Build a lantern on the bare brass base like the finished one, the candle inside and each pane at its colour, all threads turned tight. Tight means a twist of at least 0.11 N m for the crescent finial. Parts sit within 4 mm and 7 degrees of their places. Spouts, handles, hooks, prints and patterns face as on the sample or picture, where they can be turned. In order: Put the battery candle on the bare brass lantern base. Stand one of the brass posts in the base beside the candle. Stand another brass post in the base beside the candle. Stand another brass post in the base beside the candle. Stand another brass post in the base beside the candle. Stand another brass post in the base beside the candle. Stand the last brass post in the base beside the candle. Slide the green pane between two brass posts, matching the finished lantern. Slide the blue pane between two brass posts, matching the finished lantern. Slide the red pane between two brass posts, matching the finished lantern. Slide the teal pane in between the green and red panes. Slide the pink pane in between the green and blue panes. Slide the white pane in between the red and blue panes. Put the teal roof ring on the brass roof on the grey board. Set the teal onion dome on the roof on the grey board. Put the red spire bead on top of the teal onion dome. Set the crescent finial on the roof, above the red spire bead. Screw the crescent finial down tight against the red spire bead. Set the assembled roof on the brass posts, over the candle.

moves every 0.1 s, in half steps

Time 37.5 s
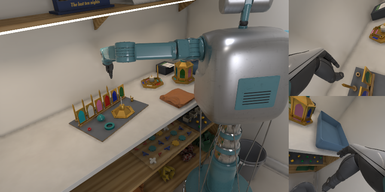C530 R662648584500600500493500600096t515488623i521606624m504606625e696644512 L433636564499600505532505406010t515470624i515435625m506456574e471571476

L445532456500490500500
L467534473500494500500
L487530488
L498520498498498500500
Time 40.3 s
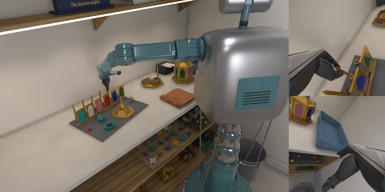C530 R662648584500600500493500600096t515488623i521606624m504606625e696644512 L425656557498600504538505408001t515465624i516442626m506456574e470575480

Lt501497499i501504499
Lt501492497i501507497m500500497
Lt501489497i501509497
Li501508497m500500497
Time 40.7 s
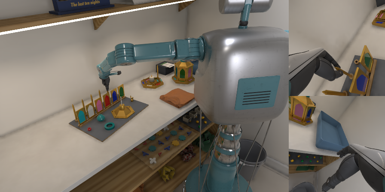C530 R662648584500600500493500600096t515488623i521606624m504606625e696644512 L425656557498600504538505408000t515464624i516444625m506456571e470575480

Li502509497m500500497
Lm500500497
Lm500500497
Lm500500497
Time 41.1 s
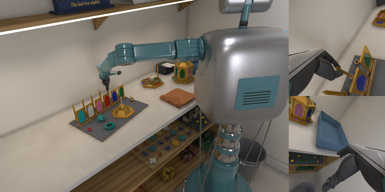C530 R662648584500600500493500600096t515488623i521606624m504606625e696644512 L425656557498600504538505408000t515464624i517444625m506456568e470575480

hold
L500498500m500500497
L500496500
L500490500m500500497
L500482500
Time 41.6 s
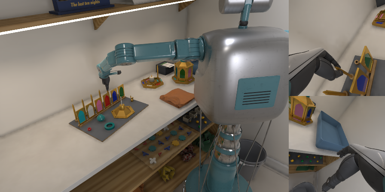C530 R662648584500600500493500600096t515488623i521606624m504606625e696644512 L425655557498600504538505408000t515464624i517444625m506456565e470575480

L502472502502502500500
L505460505
L514450514500502500500
L523442523
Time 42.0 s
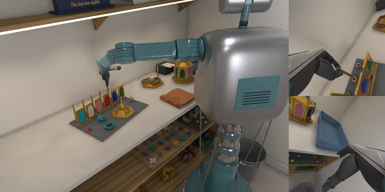C530 R662648584500600500493500600096t515488623i521606624m504606625e696644512 L425648558498600505537506407000t515464624i517444625m506456563e470572477

L535440537500502500500
L546442548500504500500
L555448560500506498500
L564456569
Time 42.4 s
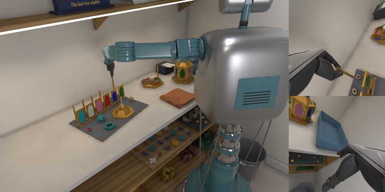C530 R662648584500600500493500600096t515488623i521606624m504606625e696644512 L436634568498600505534505406000t515464624i517444625m506456563e470571478

L569466574500504500500
L571474576500504500500
L570478578500504500500
L572484578502506500500
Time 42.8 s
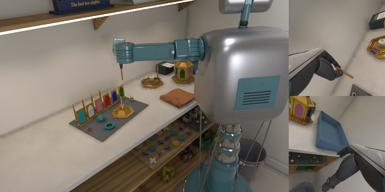C530 R662648584500600500493500600096t515488623i521606624m504606625e696644512 L451628585498600505532505405000t515464624i517444625m506456563e469575488

L572490578502506500500
L572492578
L572496578500504498500t502491497m500499499e512526578
L572500578500506500500e516518575
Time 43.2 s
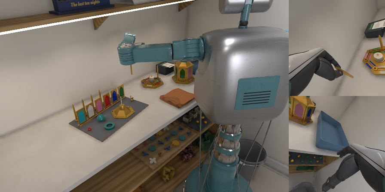C530 R662648584500600500493500600096t515488623i521606624m504606625e696644512 L466627602499600505528505404000t515464624i517444625m506455563e471582503

L572506578
L573512576502504500500
L573518576502506498500
L569524574
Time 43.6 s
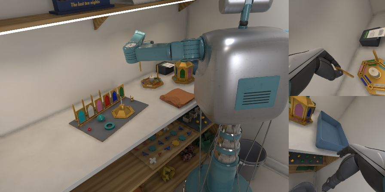C530 R662648584500600500493500600096t515488623i521606624m504606625e696644512 L482629618499600506525506403000t516463624i517443625m506455562e477586520

L566532569500504500500
L558542562500504502500
L548548551502504500500
L535550537502504500500
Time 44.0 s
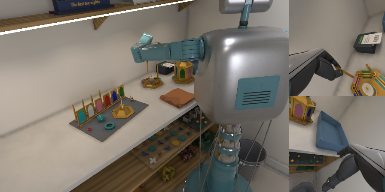C530 R662648584500600500493500600096t515488623i521606624m504606625e696644512 L495638632499600506522506403000t516463624i517443625m506455562e486592534

L521546523
L512538514
L505526505
L502514502
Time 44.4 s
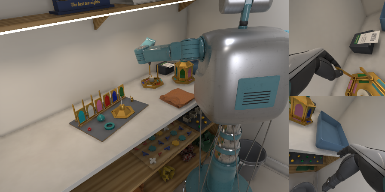C530 R662648584500600500493500600096t515488623i521606624m504606625e696644512 L498646636499600506521506402000t516463624i517443625m506455562e490595537

L498506500
hold
hold
hold
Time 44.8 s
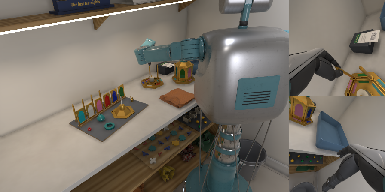C530 R662648584500600500493500600096t515488623i521606624m504606625e696644512 L498647636499600506521506402000t516463624i517443625m506455562e490596537

hold
hold
hold
L500502500
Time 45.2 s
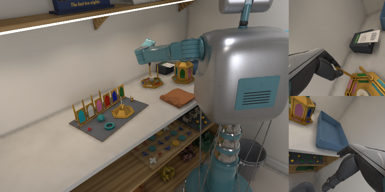C530 R662648584500600500493500600096t515488623i521606624m504606625e696644512 L498647636499600506521506402000t516463624i517443625m506455562e490596537

L500506500
L500506498
L498506498
L498506500
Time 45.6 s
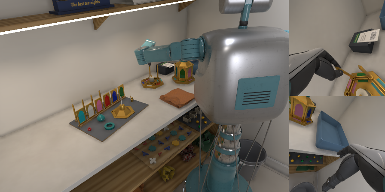C530 R662648584500600500493500600096t515488623i521606624m504606625e696644512 L498648635499600506521506402000t516463624i517443625m506455562e490596537

L498506500
L500504500
L500504500
L500504500
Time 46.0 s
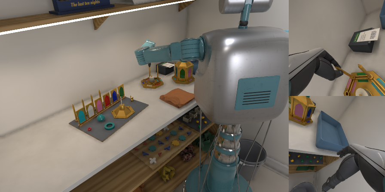C530 R662648584500600500493500600096t515488623i521606624m504606625e696644512 L498649635499600506521506402000t516463624i517443625m506455562e490597537

L500504500
L500506500
L502506500
hold
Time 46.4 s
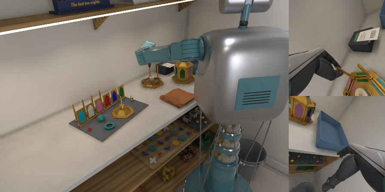C530 R662648584500600500493500600096t515488623i521606624m504606625e696644512 L498650635499600506521506402000t516463624i517443625m506455562e490597537

hold
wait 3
Lt502488496i501512495
L500504500i501513495
L500508500t502487496
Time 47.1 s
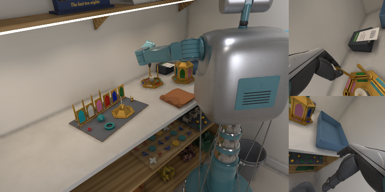C530 R662648584500600500493500600096t515488623i521606624m504606625e696644512 L498650635499600506521506402000t516463624i516444625m506455562e490597537

L500512500
L500516500
L500518498
L500520498498500500500
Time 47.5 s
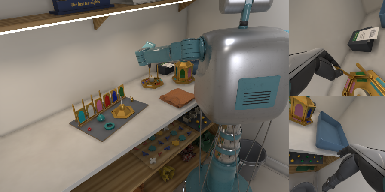C530 R662648584500600500493500600096t515488623i521606624m504606625e696644512 L498652635499600507521507402000t516463624i516444625m506455562e491598537

L500520498
L500516500
hold
L500506500
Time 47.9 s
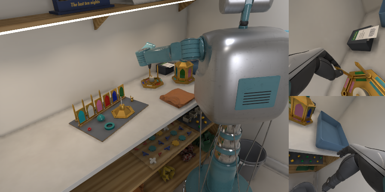C530 R662648583500600500493500600096t515488623i521606624m504606625e696644512 L498653635499600506521506402000t516463624i516444625m506455562e491599537

L500500500
hold
L500500498
hold
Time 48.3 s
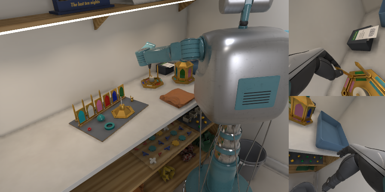C530 R662648584500600500493500600096t515488623i521606624m504606625e696644512 L498653635499600506521506402000t516463624i516444625m506455562e491598537

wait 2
Lt501493498i501507498
Lt500499500i500501500
Lt500501500i500499500
L500502502t500502500i500499500
Lt500502500i500498500
Lt500503500i499497500
hold
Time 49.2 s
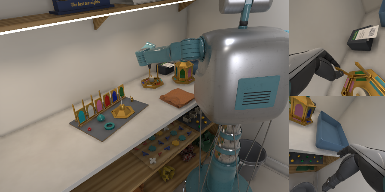C530 R662648584500600500493500600096t515488623i521606624m504606625e696644512 L498653635499600506521506402004t516466624i516441625m506455562e491598537

Lm500500501
Lt500501500i500498500m500501505
Lm500502507
Lt499501500m500503506
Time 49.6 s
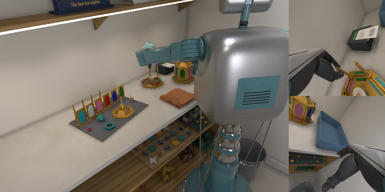C530 R662648584500600500493500600096t515488623i521606624m504606625e696644512 L498653635499600506521506402006t516468624i516438626m506456568e491598537

Lm500501505
Lm500500505
Lm500499504
Lm500500502
